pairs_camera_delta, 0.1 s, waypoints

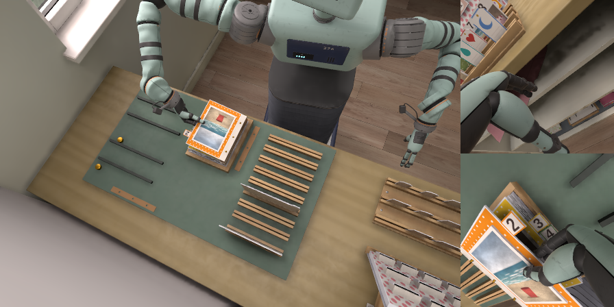R -100 -108 1108, 91 40 -10, -4 33 94, 0, tips 13 32 104, 18 44 106, 3 45 105. L 631 -5 1136, 10 37 92, 26 -91 33, 81, tips 13 10 103, 18 -89 104, 3 -90 105. Base. Camera 1832, -10 -37 -92

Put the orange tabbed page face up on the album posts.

R: position x=+1 y=+1 z=+4 rotation rx=+0.0 ry=-0.1 rz=+0.0 grip=+1 thumb thumb_x=+1 thumb_y=+12 thumb_z=-4 index index_x=+0 index_y=-8 index_z=-3 middle middle_x=+0 middle_y=-4 middle_z=-1 | L: position x=+0 y=+0 z=+0 rotation rx=-0.3 ry=+0.1 rz=+0.0 | base forward=+0 left=+0 turn_left=+0.0
